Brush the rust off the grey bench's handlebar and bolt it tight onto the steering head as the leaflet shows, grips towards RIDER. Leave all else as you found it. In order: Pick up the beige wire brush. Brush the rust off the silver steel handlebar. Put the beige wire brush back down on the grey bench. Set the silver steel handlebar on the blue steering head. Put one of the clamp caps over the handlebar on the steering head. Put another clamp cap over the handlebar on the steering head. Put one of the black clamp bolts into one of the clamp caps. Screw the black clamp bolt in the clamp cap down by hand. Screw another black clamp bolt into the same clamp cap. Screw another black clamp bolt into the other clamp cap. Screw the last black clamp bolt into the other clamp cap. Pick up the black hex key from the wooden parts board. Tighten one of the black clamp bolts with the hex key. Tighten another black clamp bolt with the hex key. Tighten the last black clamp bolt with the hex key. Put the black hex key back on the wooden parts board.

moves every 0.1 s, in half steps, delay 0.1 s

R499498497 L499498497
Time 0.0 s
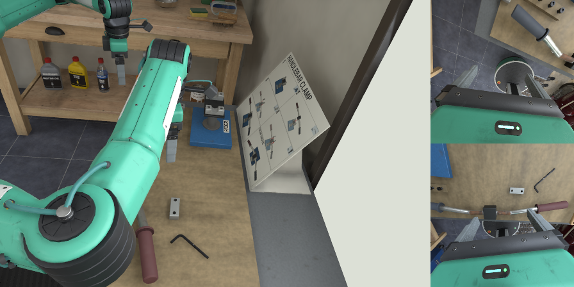C541 R485626391500600500528500404110e472584299 L439634476499600499528499404110e372591539

B501505495
B505516484
B509530470
B513543458
B516550451
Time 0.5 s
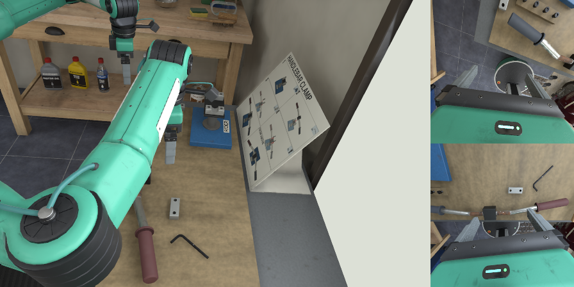C541 R486626391500600501520501402110e465584301 L447634479499600500520500402110e385591549

B517551449
L498498499 B515547454
B511537464
B507523476
hold
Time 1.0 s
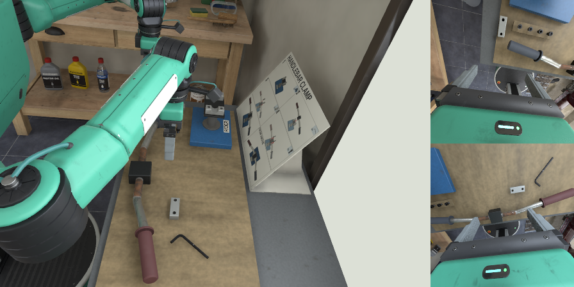C541 R488626393500600500505500400110e453584306 L462634487499600499505499400110e412591563

hold
hold
hold
hold
hold
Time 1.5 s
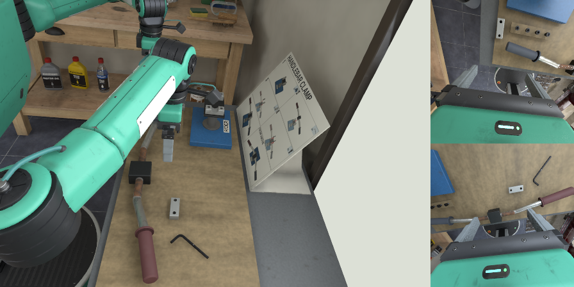C541 R488626393500600500505500400110e453584306 L462634486499600499505499400110e412591563

hold
hold
R506500470500512500491 L500500494500490500493
R514504441500524500479 L504504489500478500485
R521508422500532500500 L507506486500470500500
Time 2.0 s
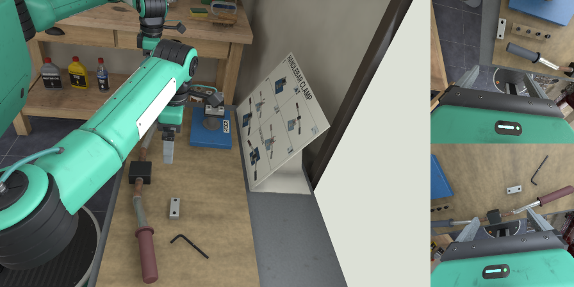C541 R489626387500600500496500400089e450585302 L462635485499600499513499401095e413592563

R523512415500534500489 L508508484501466498491
R522514412500536500500 L507510486501464498500
R521516414500538500488 L506510487500464500491
R523516415500538500500 L506510487500466500500
R523518415498536499489e466506458 L505512487501466498491
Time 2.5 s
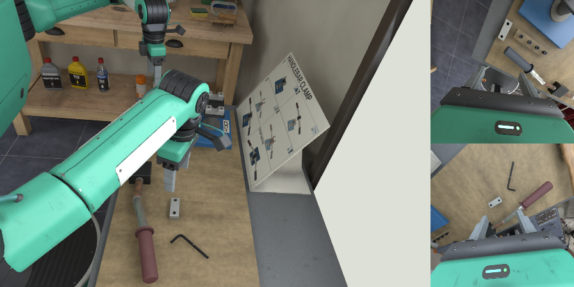C541 R496630363500600501462501407066e441589288 L465638481499600500545500410077e416592560

R523520415498536499500 L504512489501464498500
R523518415500536500489 L504512489498464499491
R521520414500536500500 L506512489498466499500
R521522414498536499500 L506514489500466500494e515498488
R523526417498538499500 L506514489500464500500
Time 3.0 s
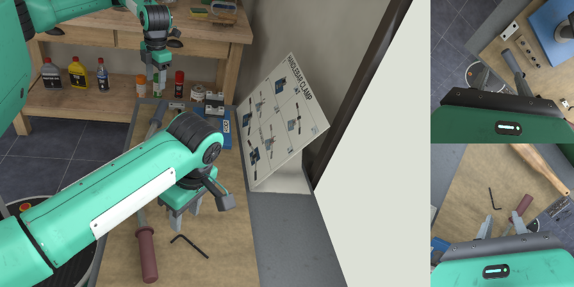C541 R503637340500600500433500426044e432592279 L467642478500600500572500430053e419593558

R522526419501538498500 L506512489501466498500
R522526419501536498500 L504514489500466500500
R522528419498536499497 L504512489500466500500
R522532419498536499497 L505514491500464500500
R519534426498534499500e490506492 L505514491501464498500
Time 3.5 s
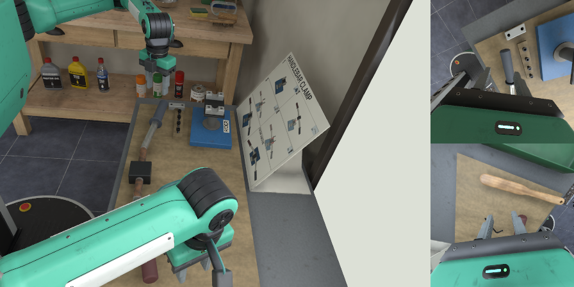C541 R510645317500600500412500453041e426596273 L469646475500600500591500458053e423594556

R514534441500530500500 L505514491501466498500
R510528459500530500500 L503514491498466499500
R505518479498552499500 L503512492498468499500
R501504496498576499500 L502512494500474500500e509498493
R499496502499588497500 L501518498500484500500
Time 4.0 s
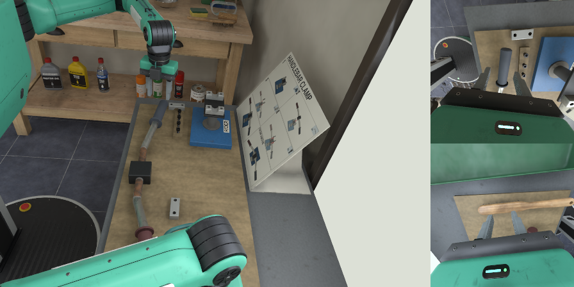C541 R512652307500600500400500498041e425597273 L470650472500600500599500487053e425595554

R497496501499590497500 L499520502
R497498501500592500500 L497514501
R497498501500590500500e503494503
R497498501498590499500
R497496501498592499500
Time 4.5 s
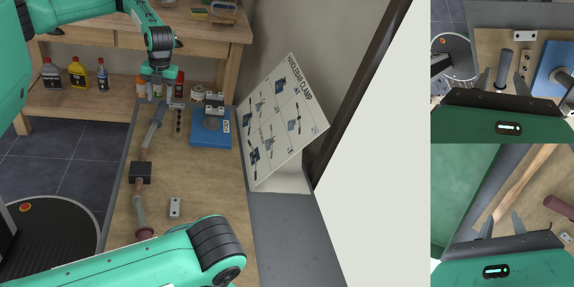C541 R512652307500600500433500575041e425596272 L470653472500600500599500490053e425596554

R497496503500592500500
R499498502500584500500
R497510501500552500500
R497518501
R498514499
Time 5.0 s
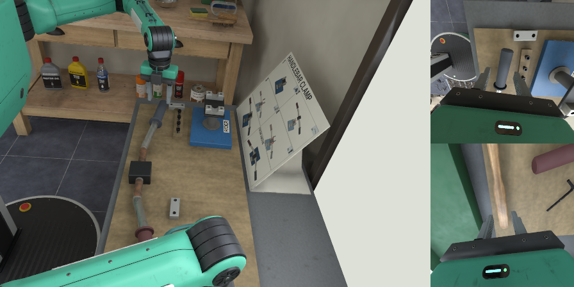C541 R512654307500600501486499599041e425598272 L470653472500600500599500490053e425596554

hold
R497498501
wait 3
R497496501
R497494503 L497498503
hold
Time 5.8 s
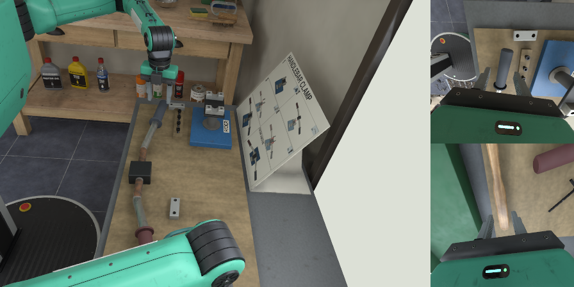C541 R512654307500600501485499599041e425598272 L470653472500600500599500490053e425596554

L497498501
hold
hold
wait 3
R502528501498504499500 L504524501
R504556501498508499500 L508546503
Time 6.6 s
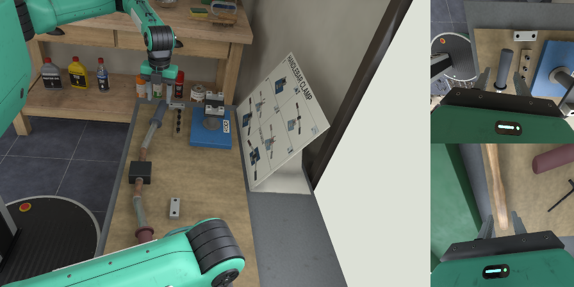C541 R512656308500600500486500599041e425599273 L470655472500600500599500490053e425597554

R504554501 L508548503
R502534501 L504536501
R498524499 L496532501
R496522501 L496530501
R497512501 L497520501
